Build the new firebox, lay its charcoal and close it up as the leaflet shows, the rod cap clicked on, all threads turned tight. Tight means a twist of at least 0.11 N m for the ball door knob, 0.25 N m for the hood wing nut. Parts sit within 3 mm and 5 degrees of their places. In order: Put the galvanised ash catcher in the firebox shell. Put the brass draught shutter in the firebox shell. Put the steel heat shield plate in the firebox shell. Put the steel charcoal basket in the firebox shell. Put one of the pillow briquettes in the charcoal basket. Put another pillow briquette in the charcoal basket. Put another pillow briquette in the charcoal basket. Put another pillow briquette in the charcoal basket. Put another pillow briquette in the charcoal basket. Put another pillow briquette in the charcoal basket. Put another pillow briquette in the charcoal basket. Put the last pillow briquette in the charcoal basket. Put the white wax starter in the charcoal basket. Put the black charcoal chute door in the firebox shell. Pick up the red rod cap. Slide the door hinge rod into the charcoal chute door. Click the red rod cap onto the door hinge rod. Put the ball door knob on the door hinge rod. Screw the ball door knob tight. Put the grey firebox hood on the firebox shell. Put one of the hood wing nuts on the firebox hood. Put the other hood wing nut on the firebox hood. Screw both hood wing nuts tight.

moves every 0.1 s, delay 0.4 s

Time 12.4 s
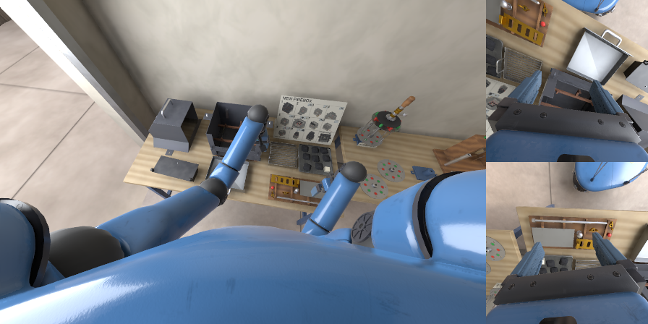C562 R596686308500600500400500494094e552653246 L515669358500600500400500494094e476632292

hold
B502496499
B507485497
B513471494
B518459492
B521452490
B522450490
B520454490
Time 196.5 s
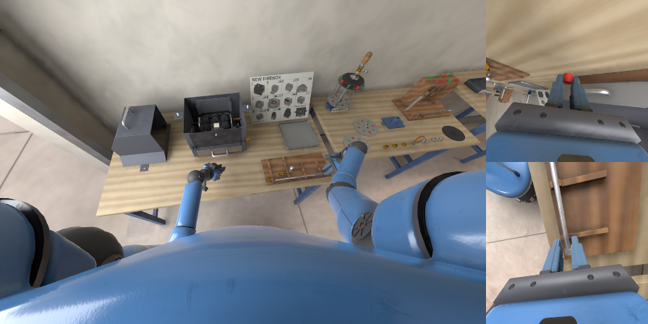C561 R621716349480598497485500599020e586636290 L472711355541571558418500558017e447653243

hold
hold
R500499500500500500480
R500500500
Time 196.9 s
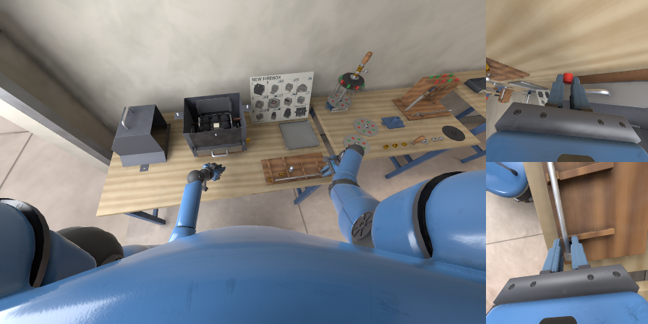C562 R621722349479598497486500599020e588634292 L472711355541571558418500558017e446653243

hold
hold
hold
hold
hold
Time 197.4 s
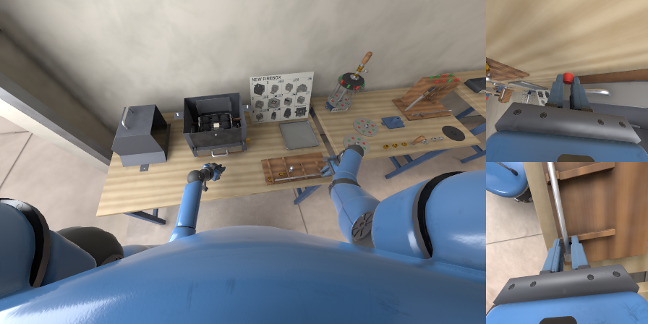C562 R621722349479598497486500599015e588634293 L472711355541571558418500558017e446653243

hold
R500497501505500499500 L501490501497499495500
R500495501511500499500 L502480502493498489500
R500495500517500500500 L503473504490498483500
R499495500522500501500 L504470504488498478500
R499496501524500502500 L504466504488498476500
R499496501525499502500 L504464503488498475500
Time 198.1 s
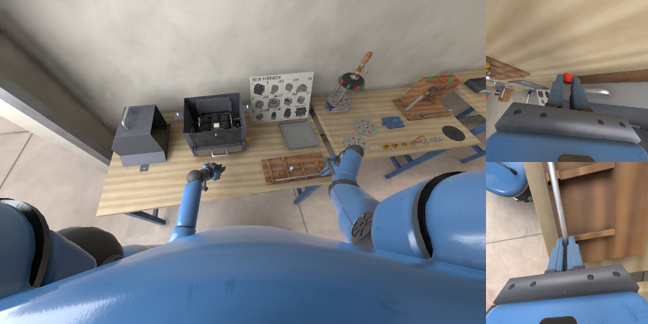C562 R621721349480598499485498599009e587636291 L472710355542570557418503557017e446653243

R500497501526499503500 L503462503489499474500
R500498501526499503500 L501459503489499474500
R500498501524499503500 L499458502490499474500
R500497500521499503500 L498459502491500475500
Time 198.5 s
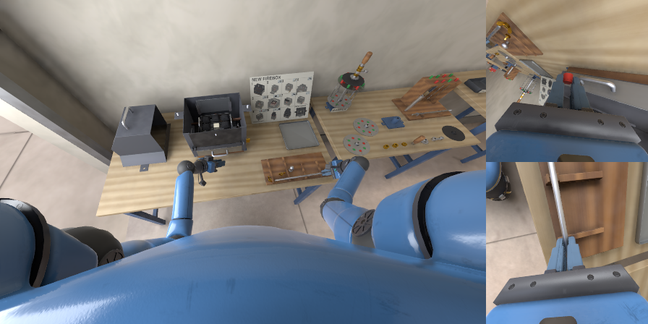C561 R621719350479593529485467593009e580644277 L473696357561563547422537551017e446652250

R500494500516500503500 L497466502492500480500
R499489500513500504500 L497475500494500486500
R500480501513500506500 L499486500497500492500
R498473502513499507500
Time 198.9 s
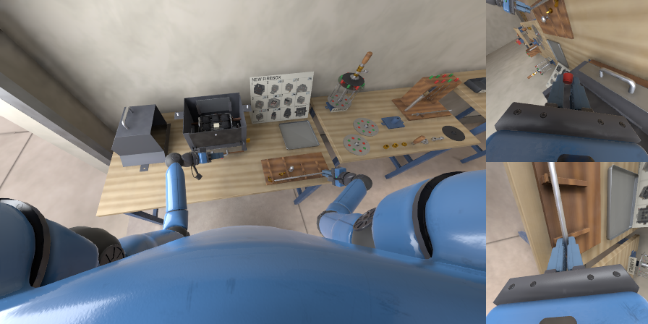C562 R621718350474574561485434574009e577648267 L474679358582542540443572540017e443652256

R493473508509499505500
R485478517
R474484530
R466488539499500500500
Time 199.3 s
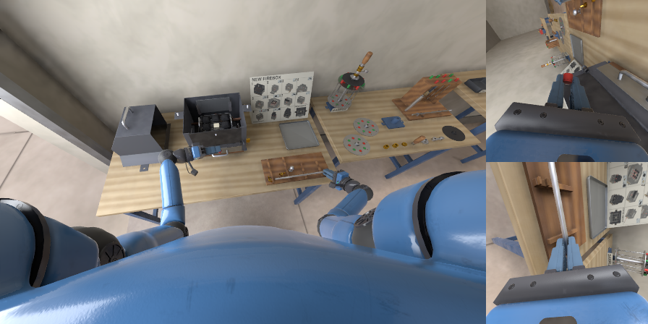C562 R621713350471557577489418557009e577648264 L473667358589526537462587532017e442651259

R462488542 L499500500
R461486542
R461483542
R461481542
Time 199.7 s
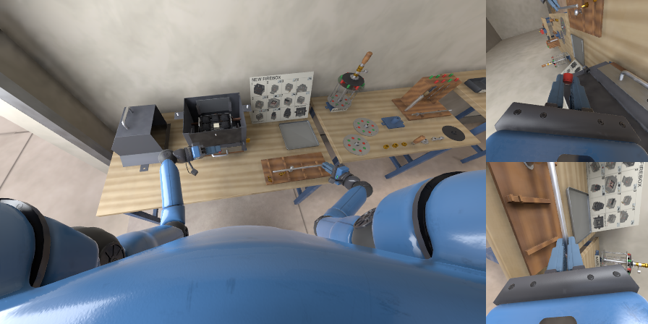C561 R614704358468550581492414550009e573649264 L473667358589526537462587532017e442651260

R462483541501499502500
R464485539
R471492532
R481498523
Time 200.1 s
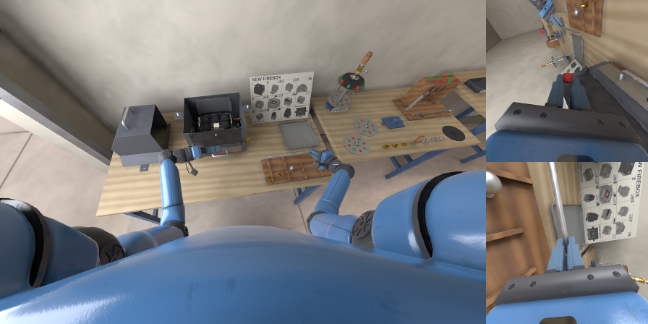C562 R598698377469551580491414551009e569649268 L473667358589526537462587532017e442651260

R491501512
hold
hold
R500498499501500502500
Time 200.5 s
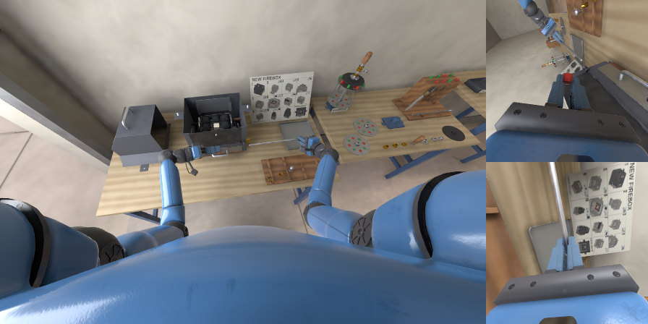C562 R582693394468550581492414550009e567648276 L473667358589526537462587532017e442651259

hold
hold
R495499499500500502500
R489500498
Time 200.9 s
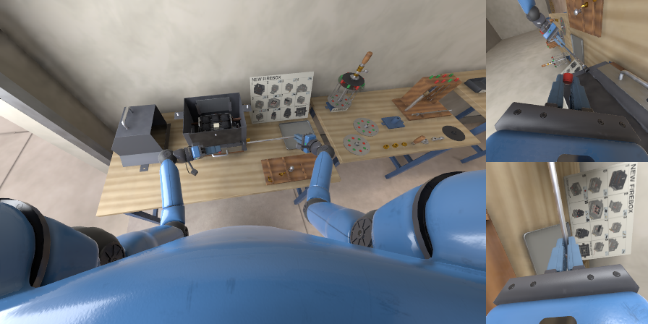C562 R580693397468550580492414550009e567647278 L473667358589526537462587532017e442651260

R486500497500500502500
R486499497
R485498498
R484499498
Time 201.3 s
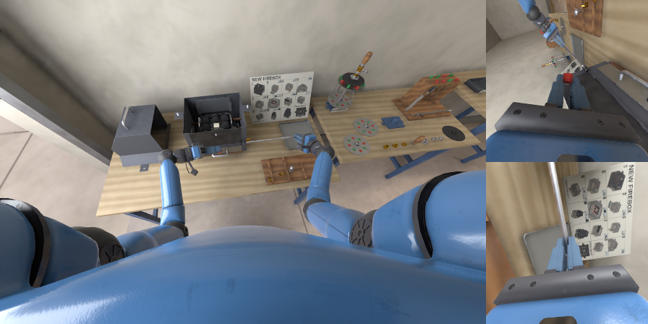C562 R579693397467549581493413549009e567647278 L473667358589526537462587532017e442651259

R480499496
R474498495
R467498495
R460499494
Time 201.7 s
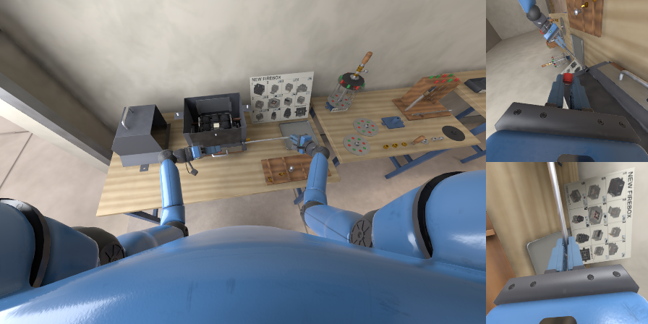C562 R573693396467549581494413550009e564648276 L473667358589526537462587532017e442651260

R458499493
R458499493
R458499494
R458498494
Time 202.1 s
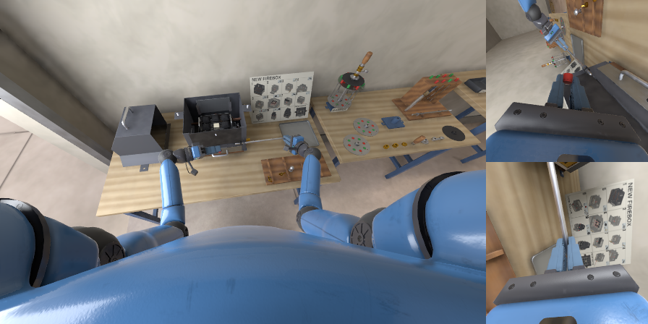C562 R561693394467549581494413550009e560650271 L473667358589526537462587532017e442651260

R458498493
R458499493
R458499494
R459499494
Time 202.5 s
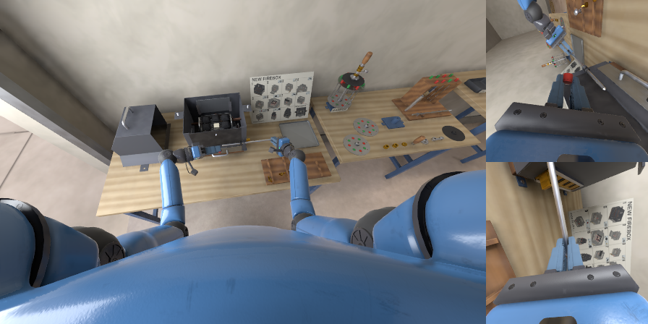C562 R543693392467549581494413550009e556651266 L473667358589526537462587532017e442651260

R465498494
R474498496
R486499498
R495499499
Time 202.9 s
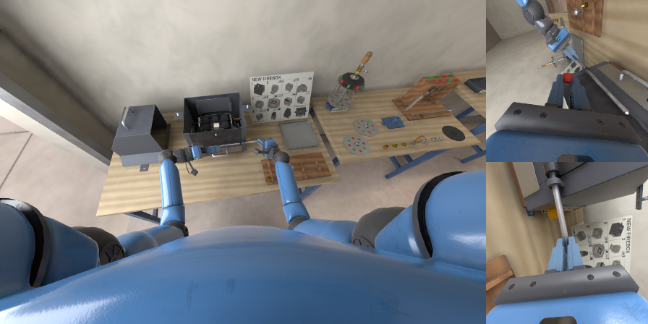C562 R524693389467548581494413549009e553652263 L473667358589526537462587532017e442651260

hold
hold
R499499500
R498499499500501500500
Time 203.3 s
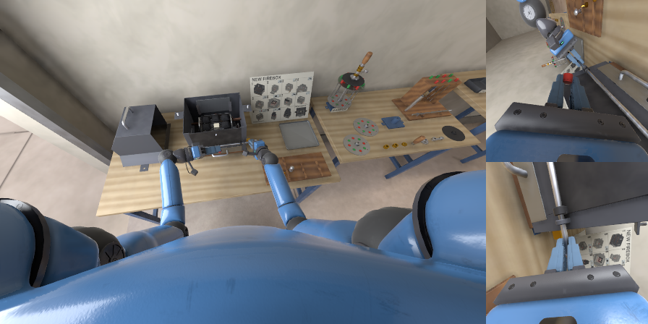C562 R513693387467549581494413550009e551651263 L473667358589526537462587532017e442651260

R497499499
R496499499501501501500
R494499499
R492499498
R491499498
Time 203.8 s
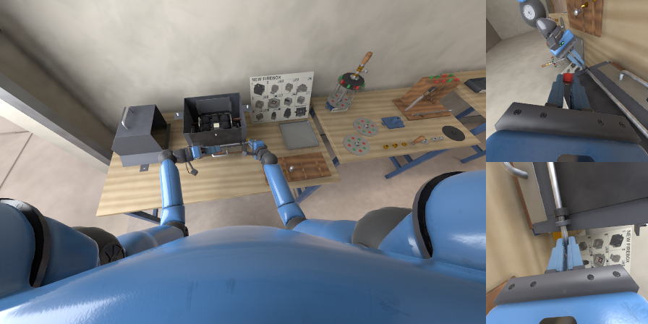C562 R512693387467549581494413550009e551651263 L473667358589526537462587532017e442651260

R491499499499500499516
hold
hold
hold
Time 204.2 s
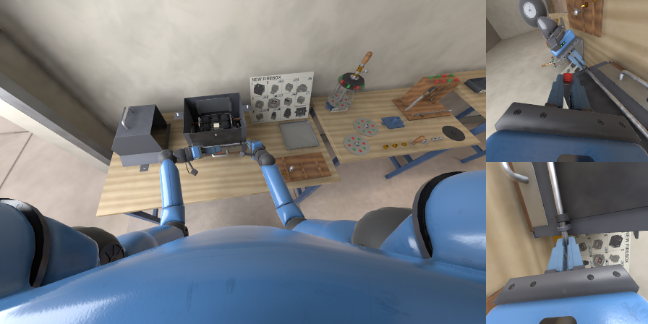C562 R510693387468548582494413549009e550651263 L473667358589526537462587532017e442651260

R500500499
hold
R501500500
R508501501
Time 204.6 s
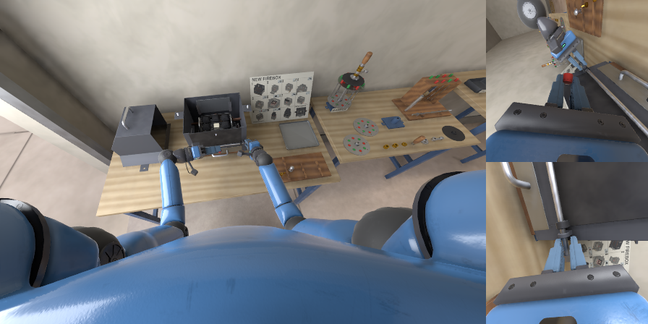C562 R507693387469549581493413550023e550651264 L473667358589526537462587532017e442651260

R515501503
R520500504
R522500504500499500500
R521501504
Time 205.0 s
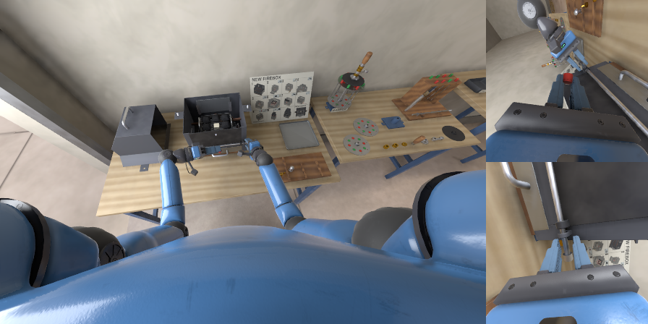C562 R508693387468549581493413550025e550651264 L473667358589526537462587532017e442651260

R517501503
R509500502
hold
hold
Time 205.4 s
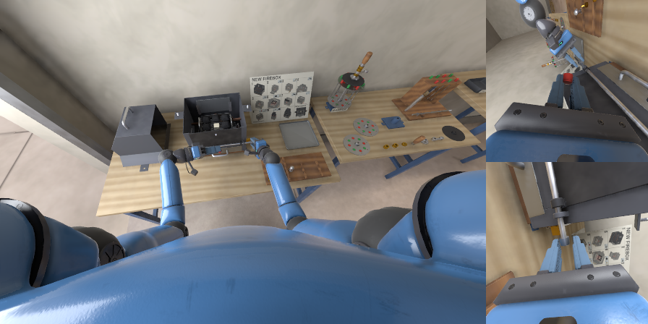C562 R517693389468549581493413550025e551651264 L473667358589526537462587532017e442651260

R500499500500500500475
hold
hold
hold
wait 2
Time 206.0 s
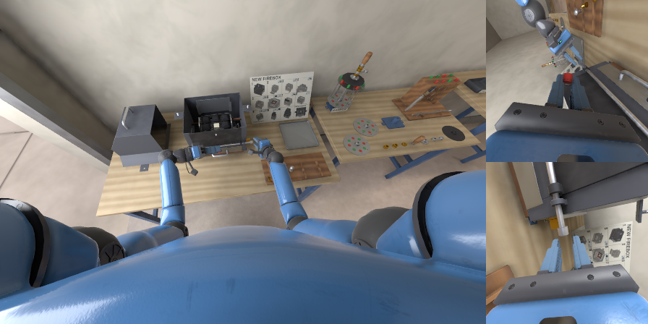C562 R520693389467549581493413550025e552651264 L473667358589526537462587532017e442651260

hold
hold
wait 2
R499500499
R493500498
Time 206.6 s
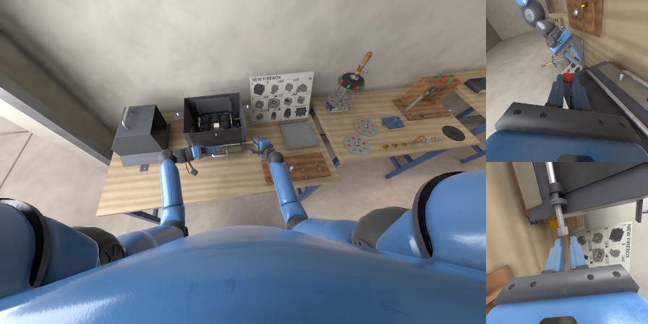C562 R520693389467549581493413550009e552651264 L473667358589526537462587532017e442651260

R486500498
R483500498
R483499497
R485499497
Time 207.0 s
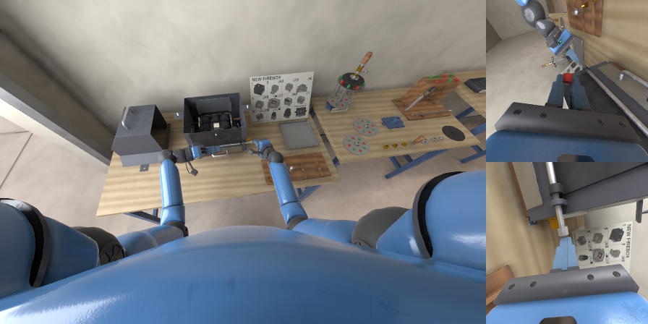C562 R519693389467549581493413550000e552651264 L473667358589526537462587532017e442651260

R489499498
hold
R499500500
hold
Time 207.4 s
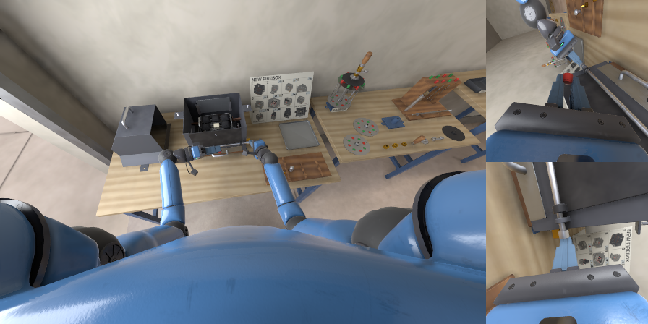C562 R512693388468549581493413550000e551651264 L473667358589526537462587532017e442651260

hold
L488502507497496497500
L474504514494491495500
L460507516491486493500
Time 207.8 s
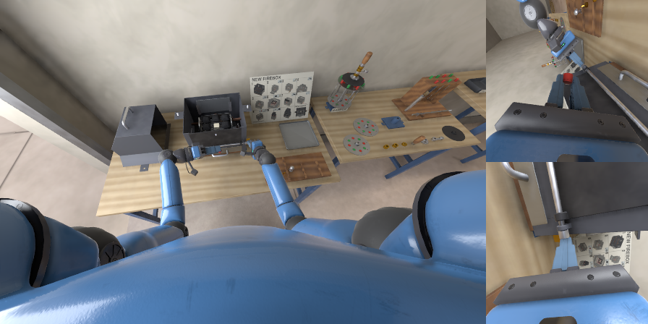C561 R510693388468549581493414550000e550651264 L473667358589526537462587532017e442651260

L451510515489483491500
L449513509487482489500
L450516501486481489500
L453518494485482489500
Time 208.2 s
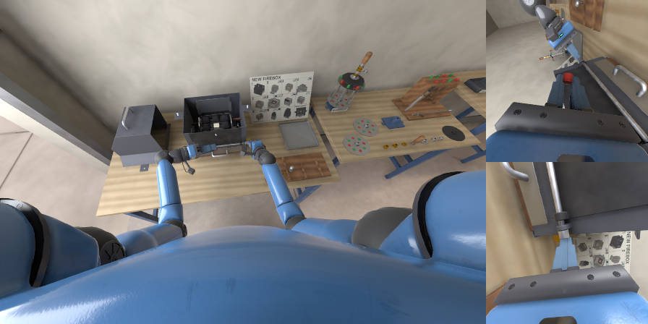C561 R510693388467549581493413550000e550651264 L465669362587524543464590523017e440651261

L457521491485483489500
L460526494485483489500
L463529501486484489500
L471528514489488491500
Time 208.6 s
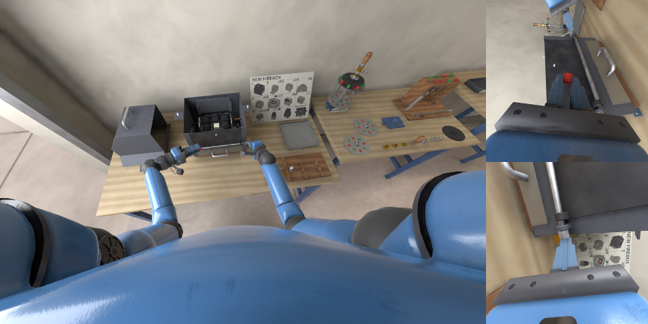C562 R511693388467549581493413550000e550651264 L443675365576521562477597495017e437650260

L479524525493492493500
L487517527496496496500
L494510523498498499500
R500499500 L498504513
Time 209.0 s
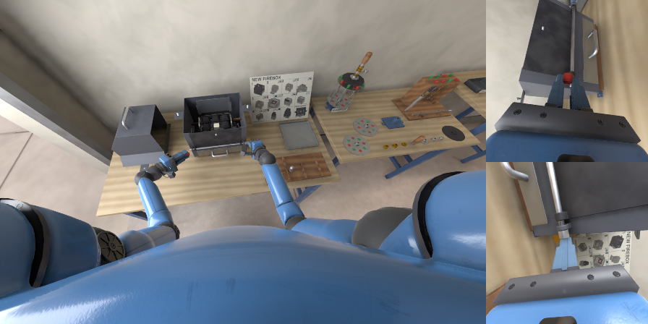C561 R510693388467549581493413550000e550651264 L425687364563523574498596471017e435651259

hold
hold
hold
L504499499500501500500
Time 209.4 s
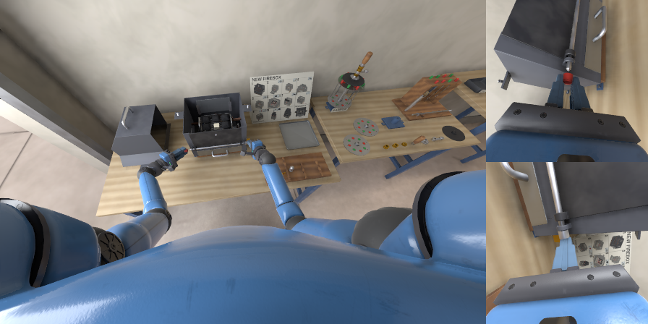C562 R511693388468549581493414550000e550651264 L421694375560524576505594466017e427646270

L508499499
L509499500500501500500
L509499501
L508499501
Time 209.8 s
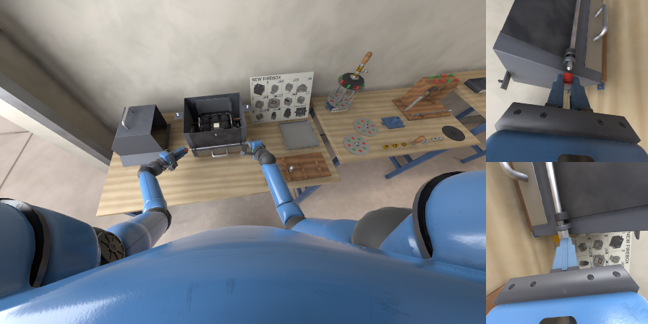C561 R510693388467549581493413550000e550651264 L420693375560524576505594466017e427646271

L507499500500500500510
L504500500500500500505
hold
hold
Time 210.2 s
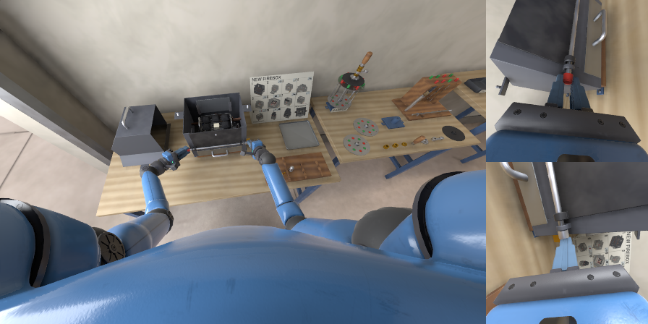C562 R510693388468549581493413550000e550651264 L424693375561524575504594466017e428647270

hold
hold
hold
hold
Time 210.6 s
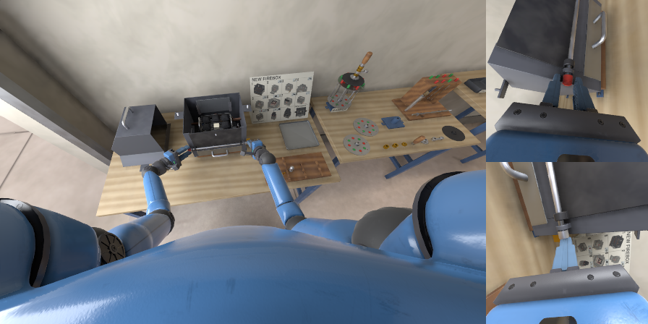C561 R510693388468549581493413550000e550651264 L426693375561524575504594466027e429647269

hold
L495499499
L490500499
L488500499500499500500
L489500500
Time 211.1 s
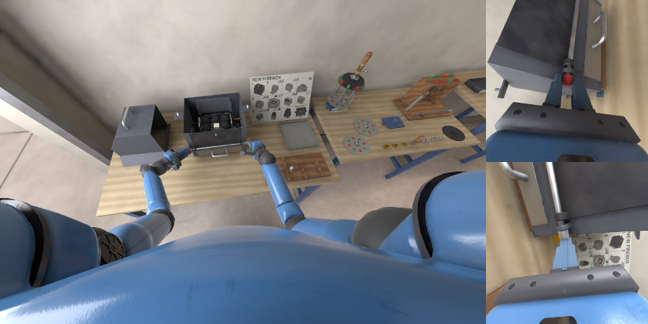C562 R510693388468549581493413550000e550651264 L426693375561524575504594466022e429647269

L494500500
hold
hold
L500500500500500500478
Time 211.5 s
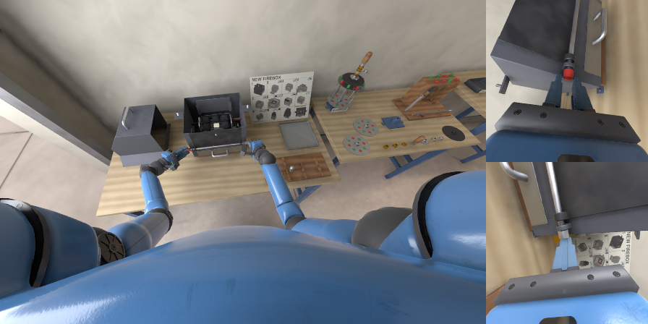C562 R510693388467549581493413550000e550651264 L422693375561524576505594466022e428646270

hold
hold
hold
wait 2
R499500500 L501499500
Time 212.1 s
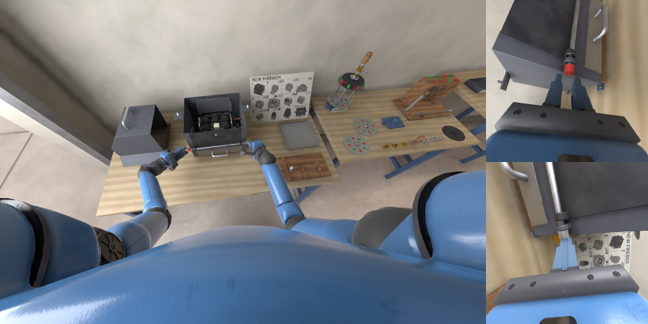C561 R510693388467549581493413550000e550651264 L421693375560524576505594466022e427646271

R497500499 L504499500
R496500499 L505500500
R494499499 L507500500
R492499499500499501500 L508500501
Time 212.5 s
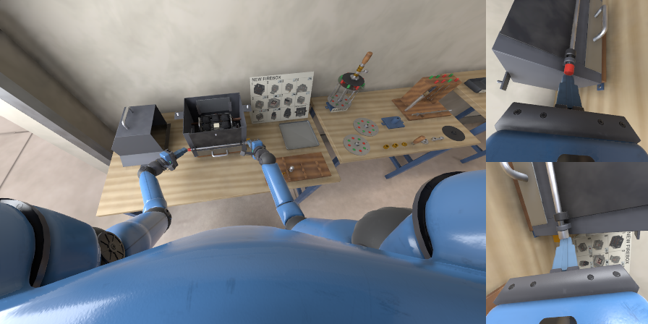C562 R510693388467549581493413550000e550651264 L421693375560524576505594466000e427646271

R491499499 L510500501
R490500498 L511501501
hold
L510501501
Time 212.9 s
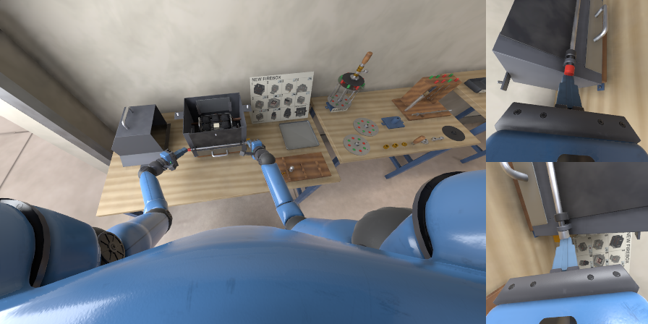C562 R510693388469549581493413550000e550651264 L421693375560525576505594466000e428646270

L510501501500502499500
hold
R491499499 L508501501
R493499499 L505501500
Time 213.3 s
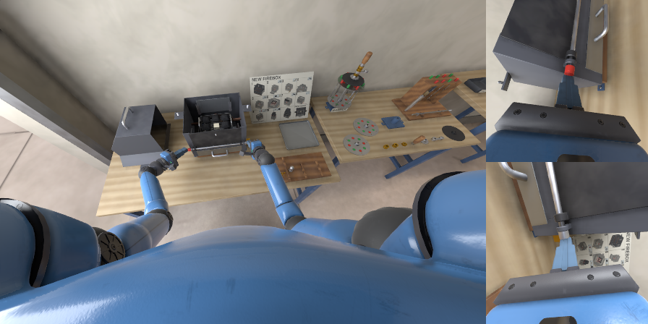C561 R510693388469549582493413550000e550651264 L421693375559525577505594466000e428647269

R495499499 L502501500
R497499499 L499501500
R498500499 L497501499
hold
hold
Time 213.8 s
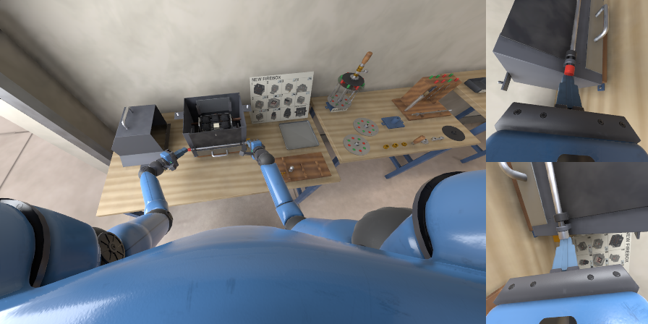C561 R510693388469549582493413549000e550651264 L421693375559524577505594466000e428647270

R498499500
hold
hold
hold
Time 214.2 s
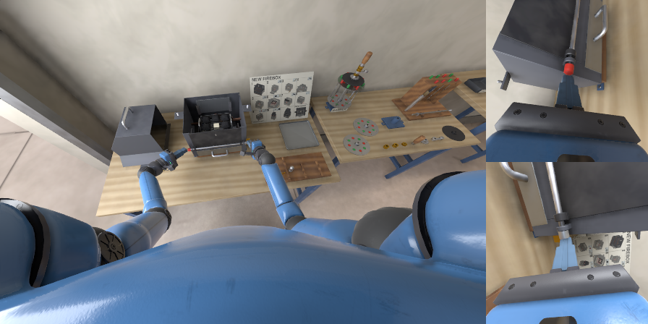C562 R510693388468549581493413550000e550651264 L420693375560524576505594466000e427646271

L499500500
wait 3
R501499499 L500496490
R505498497 L501493480
R509494491 L502492477
R511491484500500500536 L503492481
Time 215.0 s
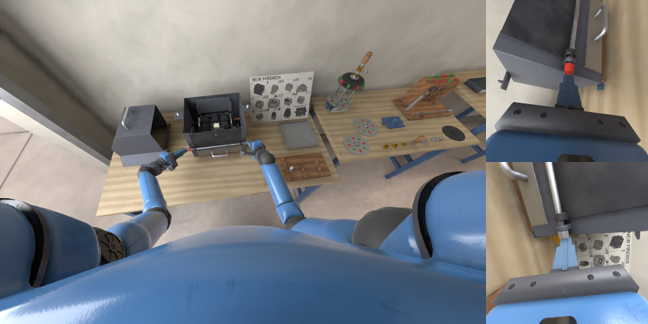C562 R510693388467549581493413550000e550651264 L420693375560524576505594466000e426646271

R515491479499499499500 L502495489
R518494477496497497500
R521506481491494492500 L500500500
R524518486487490487500
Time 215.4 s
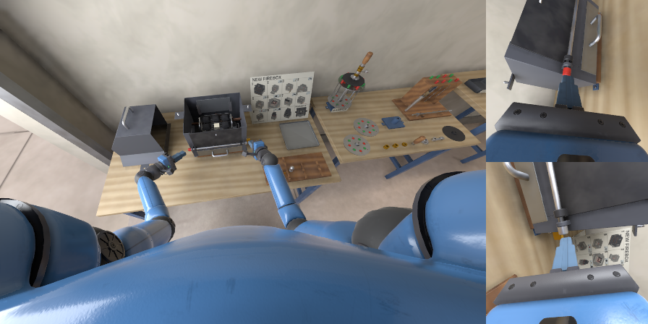C562 R513692385467549581493413550000e551652262 L421691367560524576505594466000e431649264

R526522488485487485500
R529522488485486483500
R533519487485485483500
R535516486485484483500
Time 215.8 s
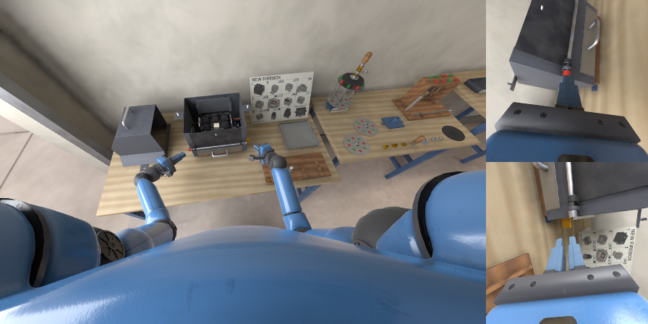C561 R521692376466559573482420557019e553653254 L421690366560524576505594466000e432650261

R538513486486483483500
R541511486486483483500
R545509485485483484500
R548506484484484484500
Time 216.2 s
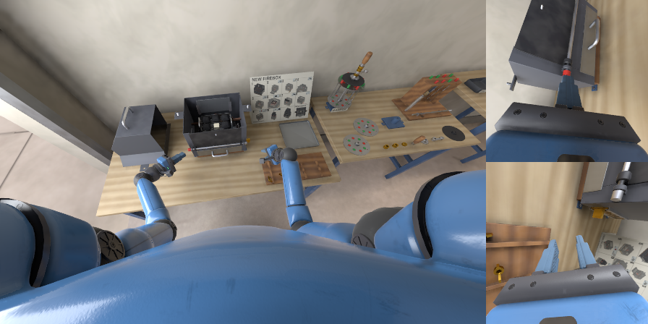C562 R535701370470581550450442565036e554652260 L421690365560524576505594466000e432650261

R549504483484485485500
R547503483485486486500
R538505487488489489500
R525507491492493493500
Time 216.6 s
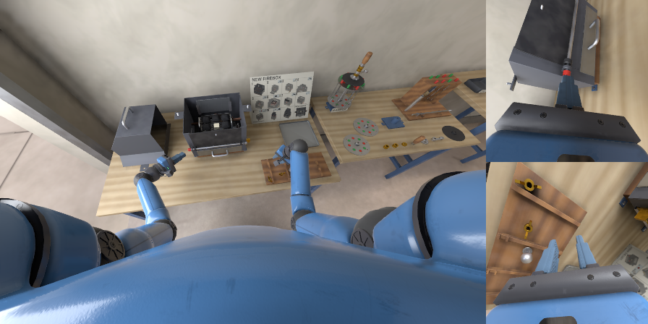C562 R554706364482595524423471557036e556650269 L421690365560524576505594466000e432650261

R513505496496497496500
hold
hold
hold
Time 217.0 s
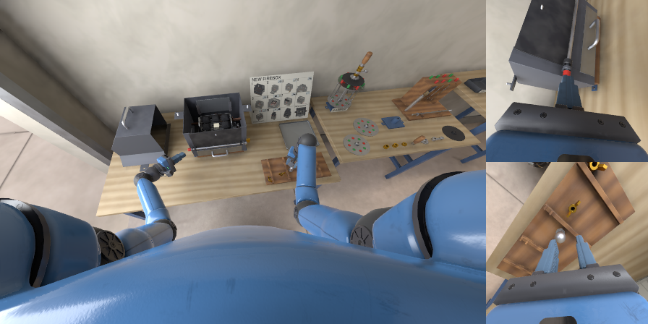C562 R572708357497600502410496544036e559648277 L421690365560524576505594466000e432650261

R500508500500500499500
R501517500500499499500
R501518500
R500516501
